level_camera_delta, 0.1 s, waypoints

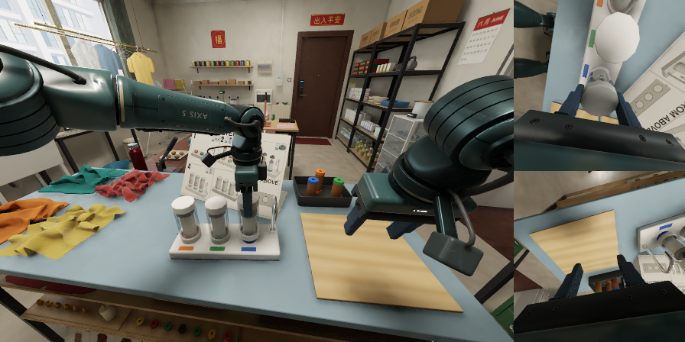R 200 228 217, 4 94 34, -99 0 11, 63. L -22 279 354, 0 100 -1, -2 1 100, 55. Base. Head -5 28. Camera 432, 0 46 89, 100 0 0

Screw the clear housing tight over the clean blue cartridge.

R500500500 L500504500499501500490 B500500501 E502500
